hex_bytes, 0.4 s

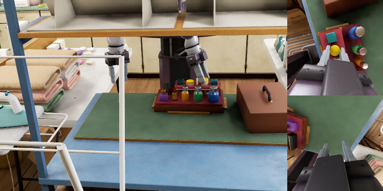R -141 591 1531, 0 100 -1, -93 0 -37, 45. L 235 629 1581, 31 93 -20, -54 0 -84, 33. Base. Camera 750, -2 40 91, 100 6 0

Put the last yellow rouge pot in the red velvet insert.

80080080080080080084D7DA7FB86C800800800B6A800800800
